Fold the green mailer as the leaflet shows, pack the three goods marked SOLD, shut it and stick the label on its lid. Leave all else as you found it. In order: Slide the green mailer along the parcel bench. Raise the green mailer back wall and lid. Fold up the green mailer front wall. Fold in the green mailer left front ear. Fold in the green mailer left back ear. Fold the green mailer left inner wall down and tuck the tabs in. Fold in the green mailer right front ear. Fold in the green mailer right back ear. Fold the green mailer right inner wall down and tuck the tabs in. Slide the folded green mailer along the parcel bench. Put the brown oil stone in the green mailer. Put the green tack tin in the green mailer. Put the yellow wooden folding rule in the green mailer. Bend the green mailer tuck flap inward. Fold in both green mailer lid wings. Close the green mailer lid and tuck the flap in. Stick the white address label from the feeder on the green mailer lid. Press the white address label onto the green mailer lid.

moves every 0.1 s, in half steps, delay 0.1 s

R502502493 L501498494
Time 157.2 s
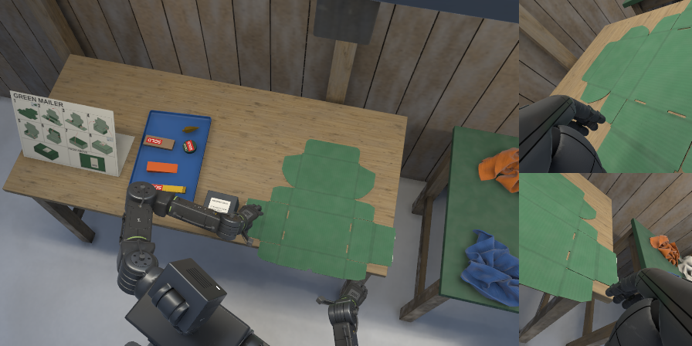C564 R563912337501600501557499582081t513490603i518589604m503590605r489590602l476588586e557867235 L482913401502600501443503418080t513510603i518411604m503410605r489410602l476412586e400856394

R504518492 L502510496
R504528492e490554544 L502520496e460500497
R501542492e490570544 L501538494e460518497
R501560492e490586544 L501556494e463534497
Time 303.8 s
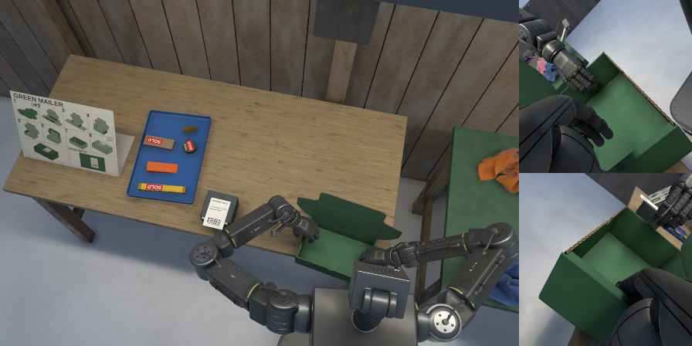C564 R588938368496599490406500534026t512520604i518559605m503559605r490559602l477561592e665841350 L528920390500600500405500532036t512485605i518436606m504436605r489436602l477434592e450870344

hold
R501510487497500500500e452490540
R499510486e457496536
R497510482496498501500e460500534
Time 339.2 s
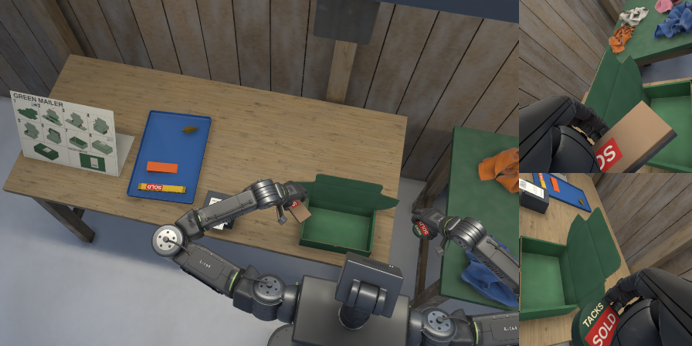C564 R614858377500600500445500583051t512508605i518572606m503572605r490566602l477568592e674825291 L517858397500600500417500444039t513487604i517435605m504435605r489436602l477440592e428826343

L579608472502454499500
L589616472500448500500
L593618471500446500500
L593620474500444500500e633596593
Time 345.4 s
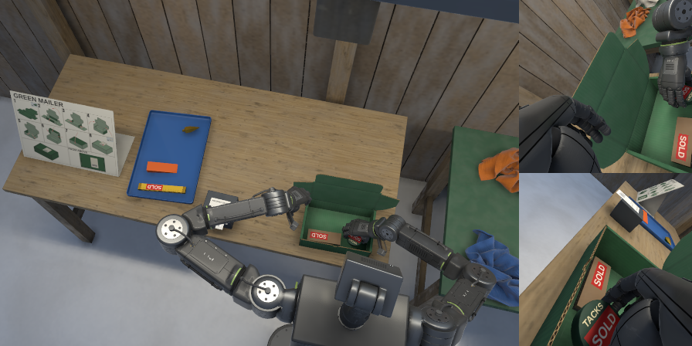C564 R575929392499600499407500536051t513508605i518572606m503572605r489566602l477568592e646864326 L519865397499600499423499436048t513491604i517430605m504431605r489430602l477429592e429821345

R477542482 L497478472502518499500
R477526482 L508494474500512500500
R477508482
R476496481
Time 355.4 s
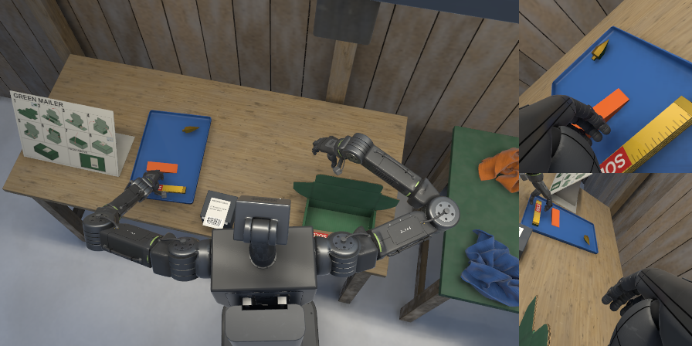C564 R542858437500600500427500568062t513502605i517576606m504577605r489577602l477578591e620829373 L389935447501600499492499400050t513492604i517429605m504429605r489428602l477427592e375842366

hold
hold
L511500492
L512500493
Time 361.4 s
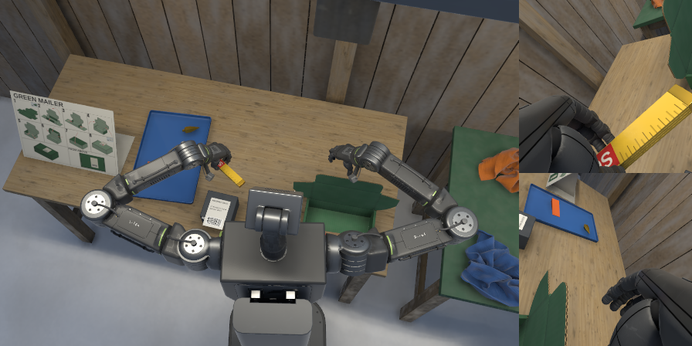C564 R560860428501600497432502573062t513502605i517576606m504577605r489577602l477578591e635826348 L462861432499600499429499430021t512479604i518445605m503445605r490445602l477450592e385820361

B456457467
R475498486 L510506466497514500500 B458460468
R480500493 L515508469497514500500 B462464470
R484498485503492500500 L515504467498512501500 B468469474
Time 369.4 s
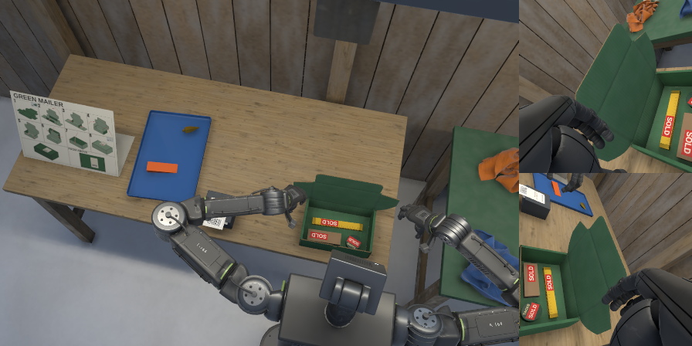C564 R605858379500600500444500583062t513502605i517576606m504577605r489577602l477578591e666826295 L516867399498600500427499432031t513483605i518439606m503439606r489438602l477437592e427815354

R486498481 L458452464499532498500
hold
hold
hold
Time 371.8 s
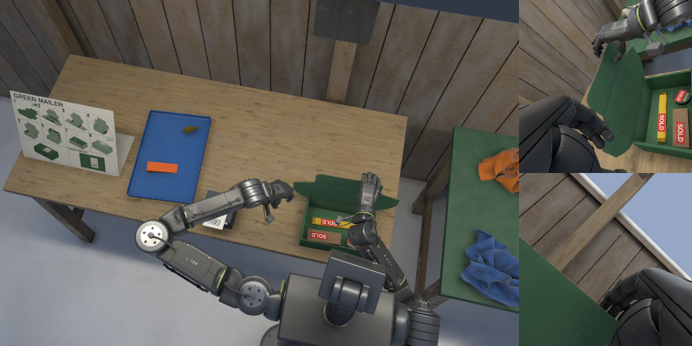C564 R576874422515567573514425565039t513513604i517565605m503565605r489566602l477568592e608891311 L507858398500600500418500443031t513483605i518439606m503439606r489438602l477437592e418815341

R493524480555498490500
R492520479553496488500
R489518478547496490500
R489516468532496494500l500497500
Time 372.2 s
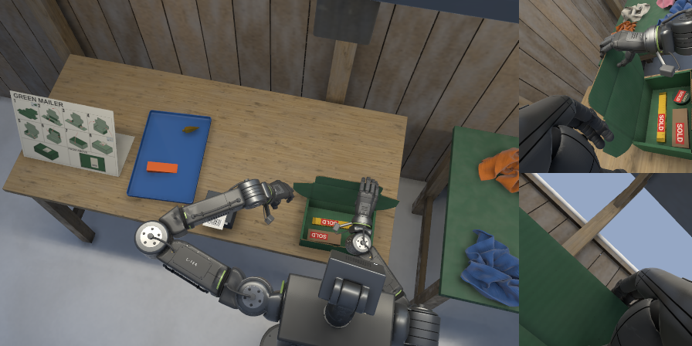C564 R576878421519543588509410542039t513513604i517566605m503565605r489566602l477571591e607894303 L507858398500600500418500443031t513483605i518439606m503439606r489438602l477437592e418815341

R488514459
R488518454
R488526454i500495500l501491501
R490536455506500501500i500494500l501490502
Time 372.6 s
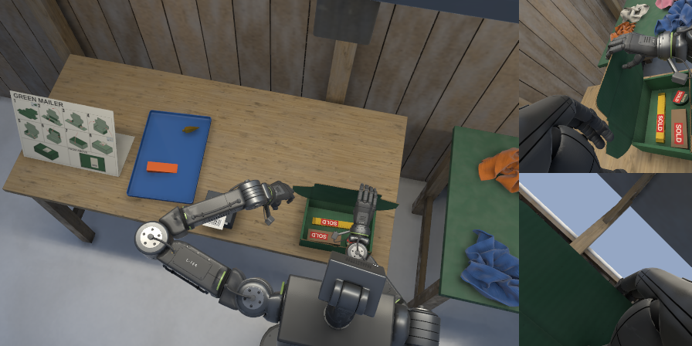C564 R574880415519534592506406533041t513513604i517570605m503565605r489566602l476574590e608895298 L508858397500600500417500444031t513483605i518439606m503439606r489438602l477437592e418815341

R492546462507500500500i501492500l501489502
R492552469510500500500i501493500l501488502
R496556478510498500500l502486502
R499548488508500501500i500496500
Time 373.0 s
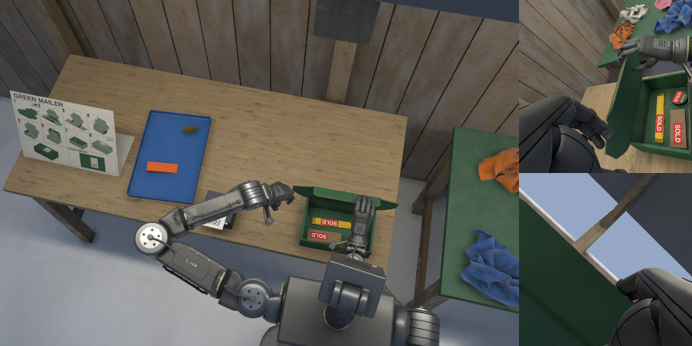C564 R573885409519530593505405530039t513513604i518564605m503565605r489566602l476569591e609895293 L508858397500600500417500444031t513483605i518439606m503439606r489438602l477437592e419815341

R500538493507500500500l501492501
R500534493
R501536494i499498500l500496500 L507500475
R502540499l501497500
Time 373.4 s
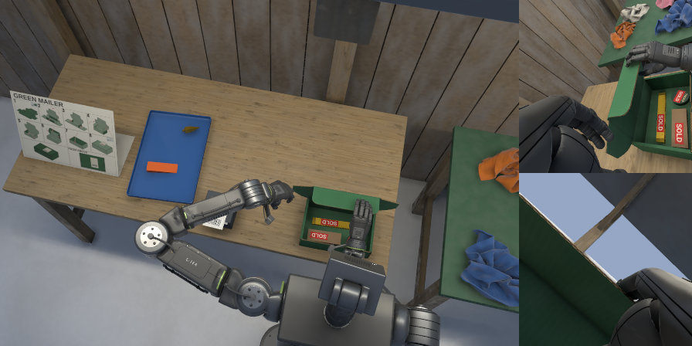C564 R573891408519526594505404526040t513513604i518566605m503566605r489566602l477564592e610895293 L507858397500600500417500444031t513483605i518439606m503439606r489438602l477437592e418815341

R504542505
R503540508i500495500l501499500
R504536509m500496500l500503500
R504528509i500492499m500494499r501498500l499505500
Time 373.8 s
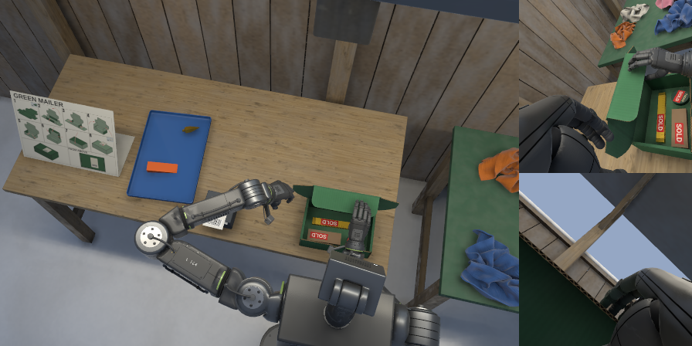C564 R573896409519526595505403525043t513513604i518569606m503570606r489567602l478562592e609895294 L507858398500600500417500444031t513483605i518439606m503439606r489438602l477437592e418815341

R505524511i500491499l499505500
R503518508i500491499m501491498r500499500
Ri500492499m501491498r500501500
hold
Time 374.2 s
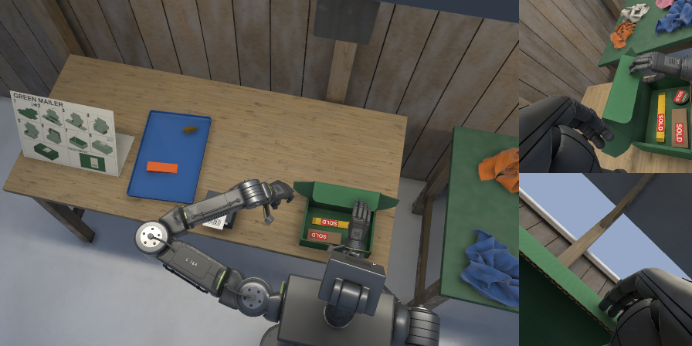C564 R573899410519526595505403526040t513513604i518565605m503567605r490565602l477567592e609895296 L507858398500600500417500444031t513483605i518439606m503439606r489438602l477437592e418815341

hold
hold
R502490496496500501500i500497500m500496500 L503510480498496494500t500504500i500495500m500496500r500496500l500495500
R502476493491500502500m500497500 L498518487496486488500
R501464492i500499500 L493526490495476486500
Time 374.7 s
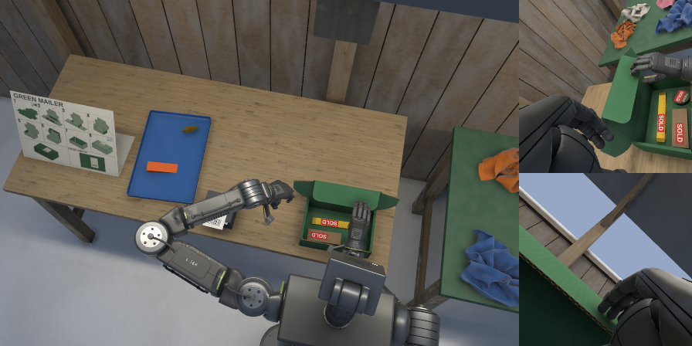C564 R573899410519527594505404526037t513513604i518562605m504563604r490566602l477567592e609895296 L507858398500600500418500443032t513483605i518438606m503438606r489437602l477436592e418816341

R501456487m499499500 L492526489497474490500
R501452492498502501500i500501500 L492526489498474494500
R502450493m499501501 L493526490498476497500
R497448480i500502500 L492526493495476496500
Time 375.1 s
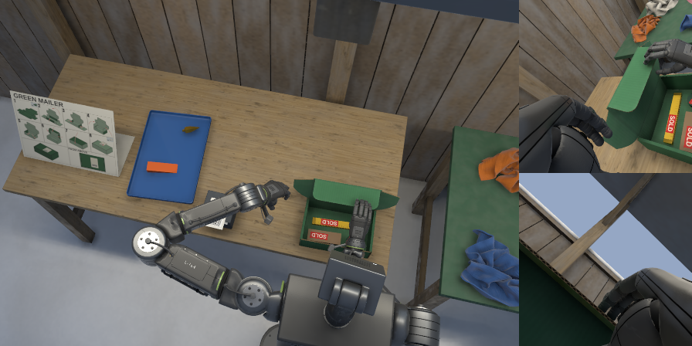C564 R573893409519530593505405530036t513513604i518562605m503562605r490566602l477567592e609895293 L505862400507600499429505430039t513487605i518434606m503435606r489434602l477432592e416818338

R492452456m500502501 L491528494495476496500
R486464431i500502500m501502500 L488528494492476493500
R489478414500498503500 L488528491493476490500
R518498420494494519500 L488530491489476485500
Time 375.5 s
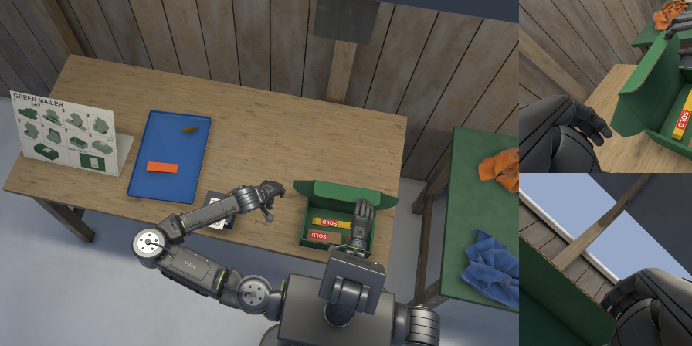C564 R572885405519531593506405530038t513513604i518564605m503564606r490566602l477567592e609895289 L502866403510599498442504419039t513487605i518434606m503435606r489434602l477432592e416819336

R555514433488488538500i500501500m500501500 L487532492487476479500
R585524447485484553500 L488534494486474471500
R597530453482482560500 L488536497487472465500
R600530454482482560500 L486538498486470458500
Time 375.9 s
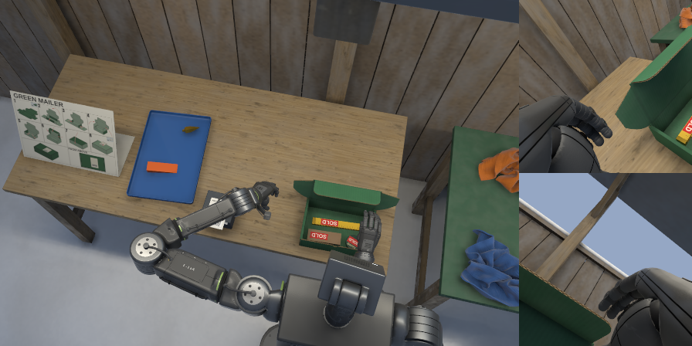C564 R578885394508539592521409536039t513513604i518565605m504565605r490566602l477567592e616893277 L499871405521598494456504410039t513487605i518434606m503435606r489434602l477432592e414821333

R602532453481482561500e584454493 L484542499486468451500
R600534457481482561500e584450500 L483544500486464443500
R598536465479484560500e579450509 L481546501486460441500
R583534478482488553500e558464525 L487542502490464445500
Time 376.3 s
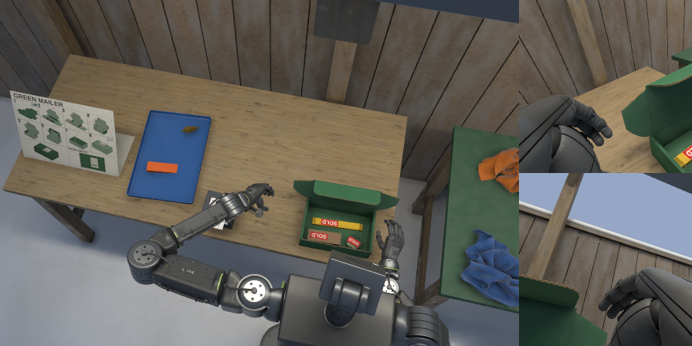C564 R593889387483547586545426550039t513513604i518565605m504565605r490566602l477567592e631883267 L496877407547588494476506403039t513487605i518434606m503435606r489434602l477432592e413823327

R567530490485490543500 L493540500493470453500
R554526500489492535500 L496538498493476460500
R547528500489492533500 L498542491491478464500
R543528501490492530500 L493548488492476469500
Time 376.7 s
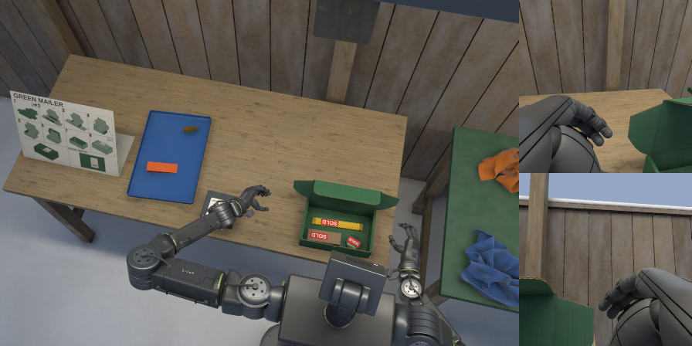C564 R604893386464548580559445560039t513513604i518565605m504565605r490566602l477567592e640875263 L495882409570571501495506400039t513487605i518434606m503435606r489434602l477432592e412824325

R537530500489494528500 L484548485494476472500
R536530501489494528500 L475556476495472474500e518572534
R533534501489494528500 L470552472498472474500e515584517
R533536501487492529500 L496558461495478459500e525640494
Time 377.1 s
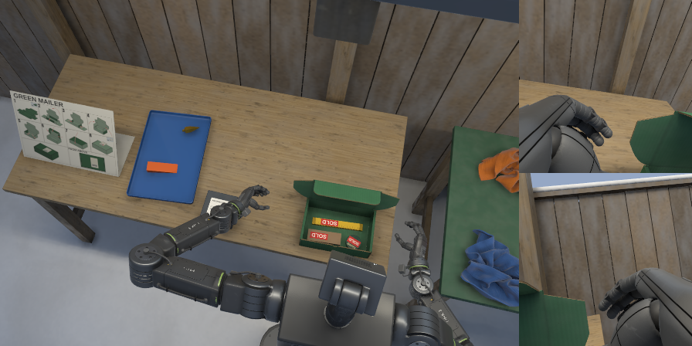C564 R610895389453545575564459565039t513513604i518565605m504565605r490566602l477567592e642873263 L495886411580560506507500400039t513487605i518434606m503435606r489434602l477432592e413826327

R544544505482488540500e515510578 L458586476493466453500e539692452
R555554511479486553500e522504591 L447584516503460450500
R573556518476486562500 L448586543506460458500
R576552519476486562500 L476584552508472470500
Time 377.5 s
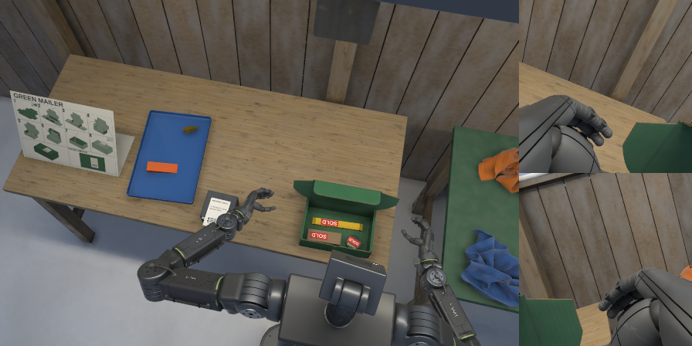C564 R617898393440539569566476571039t513513604i518565605m504565605r490566602l477567592e643873265 L498893415590540516519498402039t513487605i518434606m503435606r489434602l477432592e417850320

R559546506480490547500e537484604 L498576531
Re527490584
hold
L491526474
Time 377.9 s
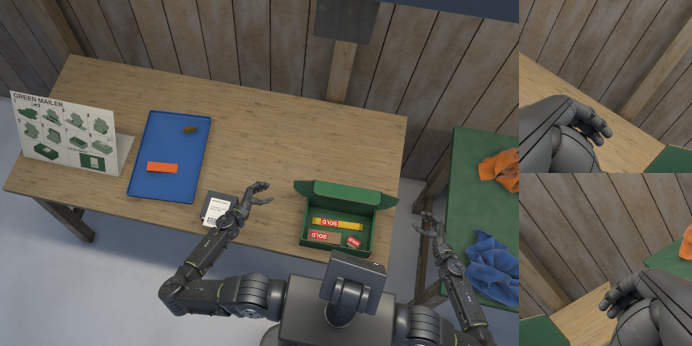C564 R627900400426527561564500577039t513513604i518565605m504565605r490566602l477567592e647870273 L497900425592527528530500404039t513487605i518434606m503435606r489434602l477432592e428869317

hold
L487528472493498498500
hold
R503532470
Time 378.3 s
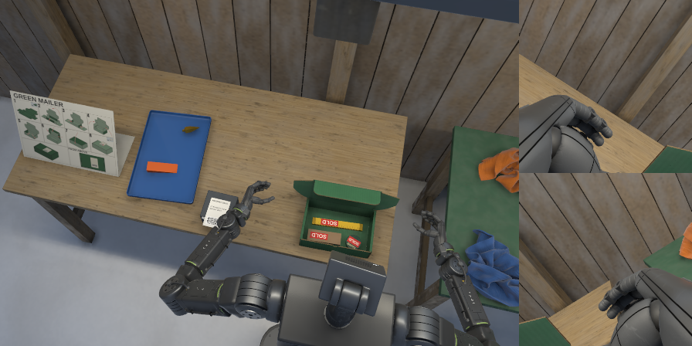C564 R627900400425526561564500577039t513513604i518565605m504565605r490566602l477567592e648870274 L497900426592527528529500404039t513487605i518434606m503435606r489434602l477432592e428870318

hold
hold
hold
hold
R499532468 L483530470
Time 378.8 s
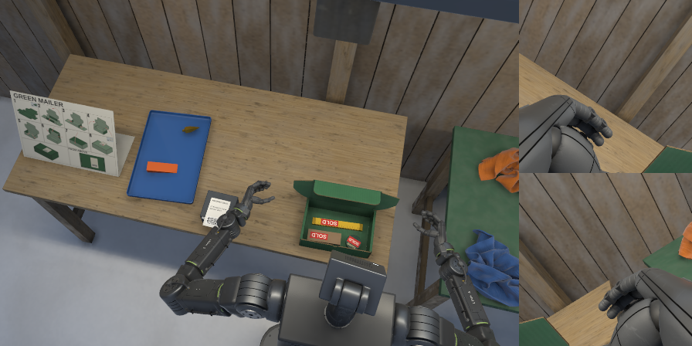C564 R627900400426526561564500577039t513513604i518565605m504565605r490566602l477567592e648870274 L497900426592526528529500404039t513487605i518434606m503435606r489434602l477432592e428870318

hold
hold
R499530468
hold
L487528472
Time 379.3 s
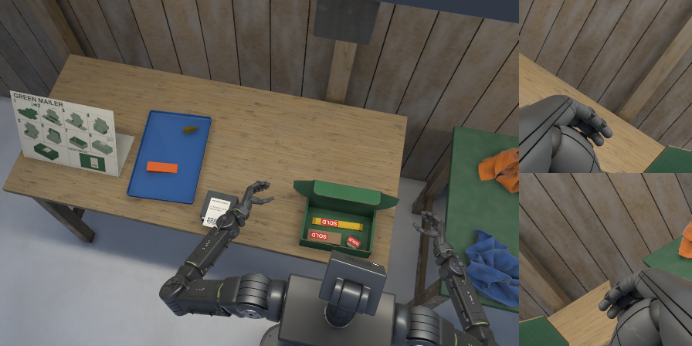C564 R627900400426526561564500577039t513513604i518565605m504565605r490566602l477567592e648870274 L497900425592526528529500404039t513487605i518434606m503435606r489434602l477432592e428870317

hold
R496528481 L494526482
R486518518 L522516509494496499500
R465508550496502505500 L552506531
R451502558498504504500 L569500533496496498500
R443504547498504504500 L571500520499496498500
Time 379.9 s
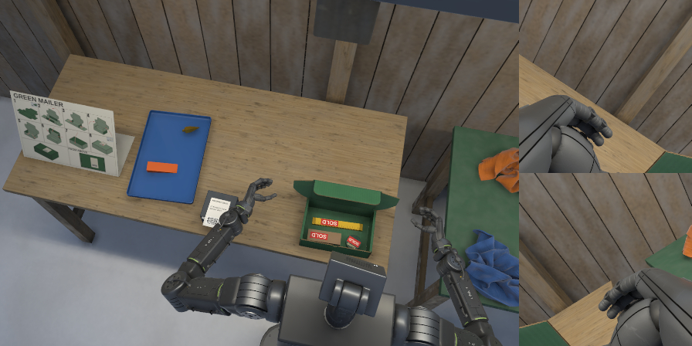C564 R625899405426526562564500577039t513513604i518565605m504565605r490566602l477567592e648870279 L501899429592526529530500405039t513487605i518434606m503435606r489434602l477432592e430870322

R436504525500504503500 L568500497500496497500
R432494513501504502500 L570496483500494497500
R423490507504510502500e454538586 L575494474502490496500
R418490506504518502500e435554580 L579494472502482496500
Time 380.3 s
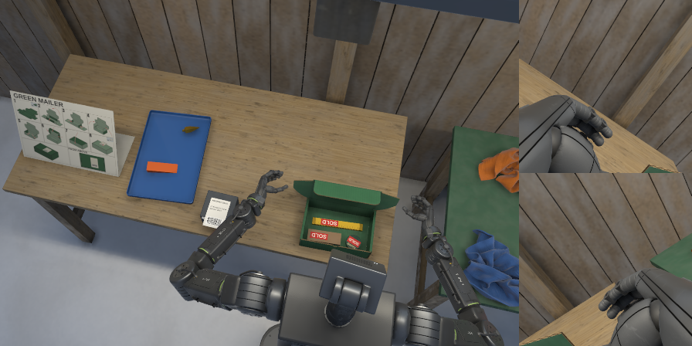C564 R618899414428526565567500574039t513513604i518565605m504565605r490566602l477567592e647872287 L510898436591527533534501406039t513487605i518434606m503435606r489434602l477432592e435873329

R420492506504530502500e409572572 L578494475502470496500
R428488506504542502500e389578572 L571488478502458496500
R440490502504552502500e372578569 L558490477503448498500e642574517
R449490495504558502500e362572569 L544490475503442498500e653568512
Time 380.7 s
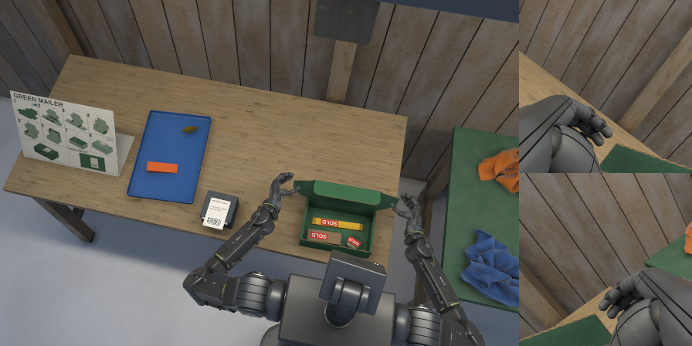C564 R608899417440527575578500563039t513513604i518565605m504566605r490566602l477567592e636882289 L520898434584527547549501413039t513487605i518434606m503435606r489434602l477432592e445882327

R458490491504558502500e359560571 L535490474503442498500e654558511
R465490486504556502500e363546573 L528490474503444498500e652546515
R469490485504552502500e378532577 L524490475503448498500e644532521
R473490483503544500500l500500499e408516577 L520490473503456498500e625518528
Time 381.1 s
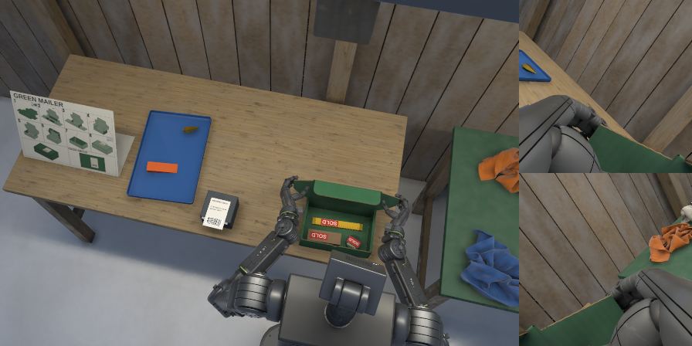C564 R603899418467527591594500534039t513513604i518565605m504566605r490566602l477568592e616893290 L526899432565527571574501433039t513487605i518434606m503435606r489434602l477432592e464893320

R475488473503528500500l500499500e444506566 L512488466503472498500
R475486466r500499500l500497500e470502550 L509488458502486499500l501503500
R470488460503506500500i500497500l500495501e480500540 L512490452i500504500l501505500
R463490460i500495500r500497500l501494501 L519492449502498499500r501502500l501506501
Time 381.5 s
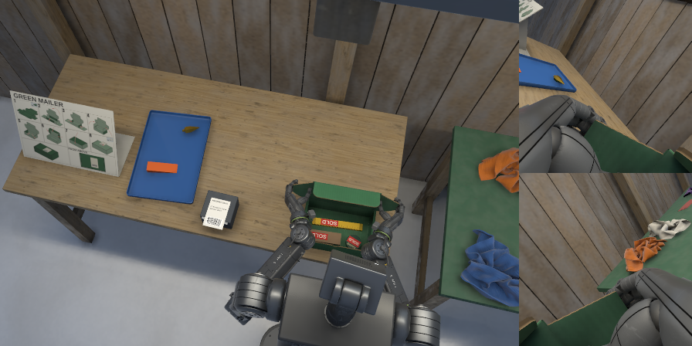C564 R600899415485527595599500515041t513513604i518569605m504566605r490568602l476573591e605896290 L527898429549527583586501449041t513487605i518431606m503435606r489432602l476428591e475896315

R456494463503504500500l501493501 L528494450503496498500i500506500l501506501
R454496472503506500500i500495500l502493500 L533496454502494499500r501502500l501506501
R453500477503506500500i500496500l502494500 L536500461502494499500i500504499
R458504484502506499500i500498500r499497500l502495500 L535504467501494502500r500503499
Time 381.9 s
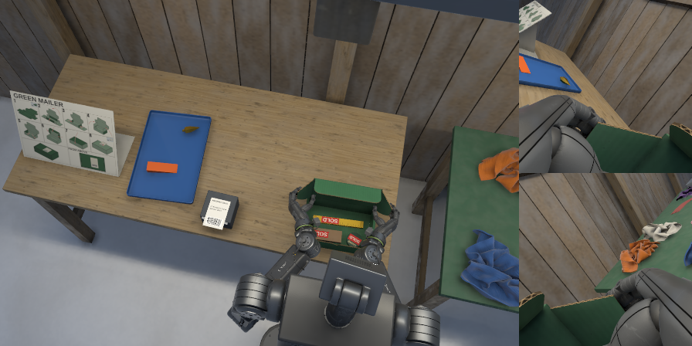C564 R594897409488526596599500512039t513513604i518565605m504566606r490567602l476568592e601897286 L530897421547526584587500451039t513487605i517435606m503435606r490433603l476432592e478897310

R462506488502506499500l502496500 L531506475501494502500m500500499
R467506492 L527506480
R472508496l501501500 L525508484l501500500
R476508498i500498500r501500500l500504500 L523508488l500497500
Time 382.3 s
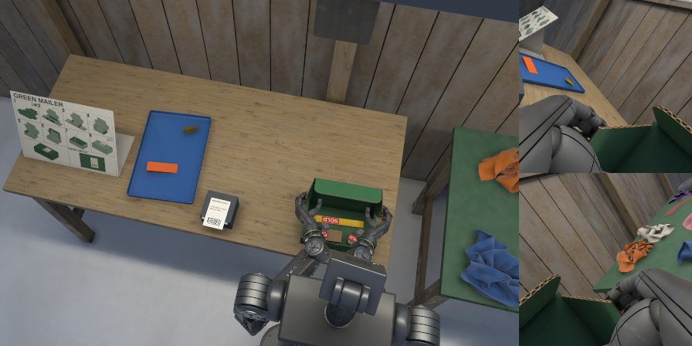C564 R588897407492526596600500508040t513513604i518565605m504566606r489565602l478563591e595898286 L535896418543526586589500455040t513487605i517435605m503434605r490435602l477436592e484898308

R483508497499500498500r501501500l499504500 L516508491r500499500
Rl499503500
hold
R496504495 Li501503500
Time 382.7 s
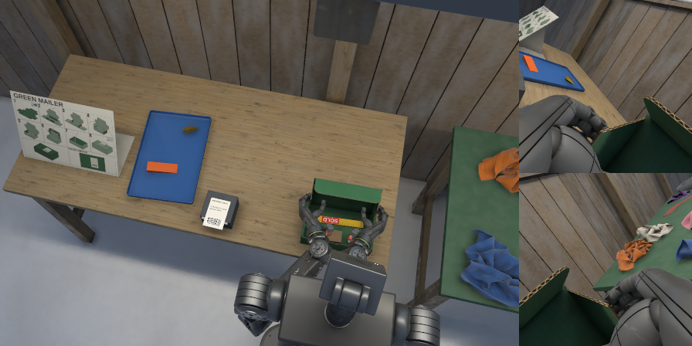C564 R586897408492526596600500508040t513513604i518566606m504566606r490565602l477567591e593898287 L538897417543526586589500455040t513487605i517434605m503434605r490435602l477433592e486898308

hold
Rt500501500i500498500m500498500r500499500l500498500 Lt500499500i500502501r500501500l500499500
R500504500t500505500i500499500m500494500r500495500l500494500 L502504499t500495500i500500501m500505500r500504500l500503500
R502504506i500499500m500499500 L504504505501498502500
R503504508t500505500r500495500l500494500 L505504506t500495499i500500499m500499500r500504500
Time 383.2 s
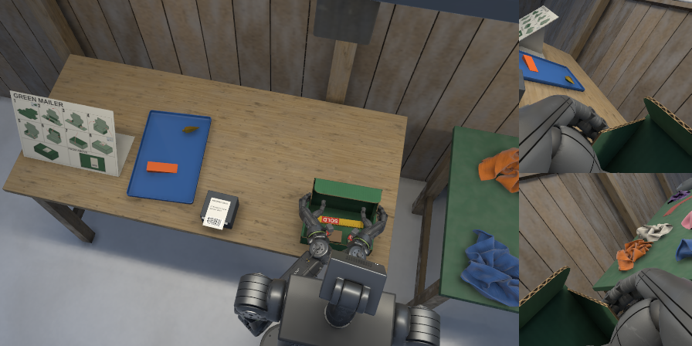C564 R585897408492526596600500508039t513514604i518567606m503565606r490564602l477565592e593898287 L538897417543526586589500455039t513486605i518434606m503434605r490436602l477433592e486898308

Rt500504500r500499500l500495500 Lt500495500m500498500r500504500l500503500
R503504500t500504500l500495500 L502504499r500499500
Rt500504500l500495500 L499504498t500497500l500503500
Rt500504500l500495500 Lt500496500r500499500l500503500
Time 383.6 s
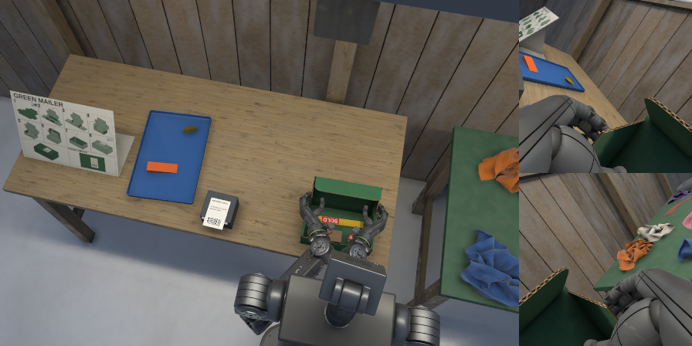C564 R586897409492526596600500508033t513520605i518566606m503565606r490561603l477558592e593898289 L538897418542526587590501456033t513480605i518434605m503434605r490438602l477437592e487898309

R500504497t500504500l500495500 L498504497t500496500l500504500
Rt500504500l501500500 Lr500500501l500504500
R502504496t499504500l500501500 L499504496t500497500l500502500
Rt499504500 L499504496t500497500l500499499
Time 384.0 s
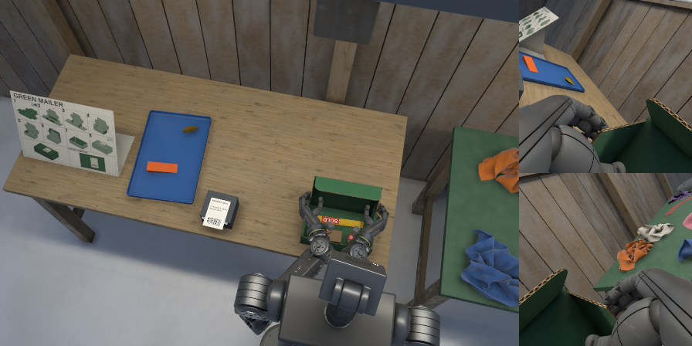C564 R587897410492526596600500508028t513525605i518566606m503565606r490561603l477554592e593898289 L538897419542526587590501456029t513476605i518433605m503434605r490436602l477441592e487898309

Rt500504500 Lt500496500
Rt500504500 L498504497r500500499
R500504497t500504500 Lt500496500
R502504496t500504500 Lt500496500
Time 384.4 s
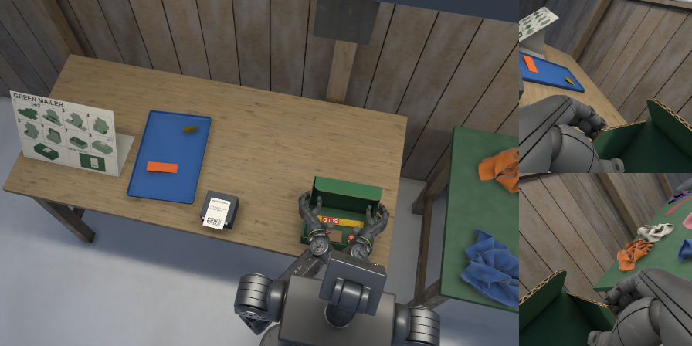C564 R587897410492526596600500508023t513529605i518566606m503565606r490561603l476556592e593898288 L538897419542526587590501456025t513472605i518433605m503434605r490436603l477439591e487898309

Rt500504500 L499502496
Rt500504500 L499502496t499496500
Ri500499500m500499500l500503500 Lt499496500
R499504496t500505498i500495499m500497499r500498499l500504500 L499504496t500496500
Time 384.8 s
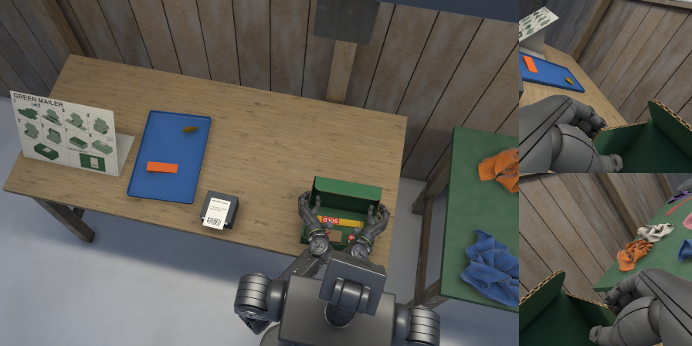C564 R587897410492526596600500508019t513534605i518566606m503565606r490561603l476556592e593898288 L537897419542526587590501456021t513468605i518433605m503434605r490436602l477439591e486898309

Rt501512495i500491499m500494499 Lt500499499i500501500m500501500l500498500
R499504496t502518491i500488498m500493498r500497499l500501500 Lt501493497i500505500m500503499l500499500
Ri500489498l501499500 Lt502487494i500509499m500506499r500502500l501500500
Rm500496499 Lt502483492i500512499m500507499l500502500
